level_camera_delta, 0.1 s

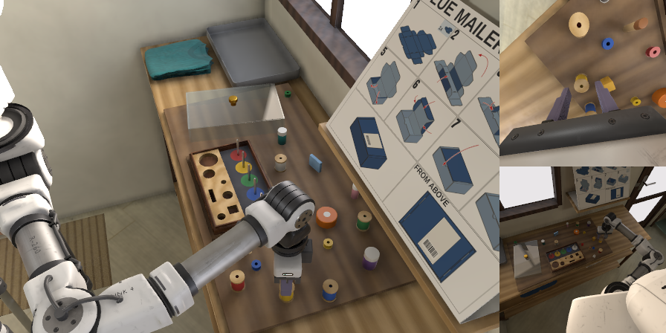R 49 797 479, 0 100 1, 4 -1 100, 46. Base. Camera 877, -2 71 70, 100 3 0

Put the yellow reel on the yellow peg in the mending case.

R501503495500500500500 B500500500
